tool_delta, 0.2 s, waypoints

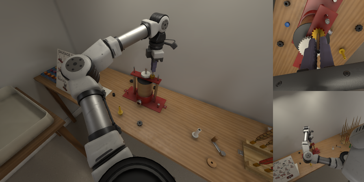R 93 347 522, 0 100 0, 16 0 -99, 7. Base. Camera 617, 0 70 71, 100 0 0

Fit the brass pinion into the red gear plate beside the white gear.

R500500502500500500493 B500500500
